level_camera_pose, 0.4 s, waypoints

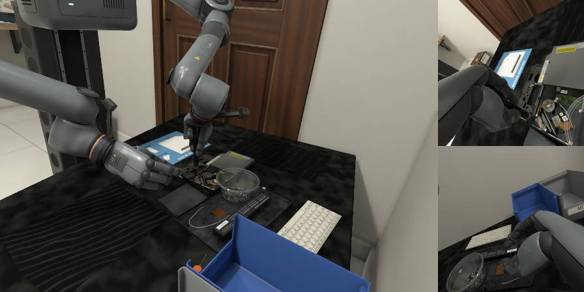R -83 318 511, 72 50 48, 55 -1 -83, 8, tips 17 29 123, 25 64 125, 6 44 75, -13 40 67. L -37 343 677, -8 100 2, 29 4 -96, 8, tips 16 -34 123, 24 -57 124, 6 -59 124, -14 -43 56. Base. Camera 960, 3 44 90, 100 -7 0
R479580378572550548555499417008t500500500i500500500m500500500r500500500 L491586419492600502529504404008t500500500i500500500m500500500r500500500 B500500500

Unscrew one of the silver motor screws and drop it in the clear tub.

R479580378572550548556499417008 L491586420493600497581504442000t505465483i499518492m500520488
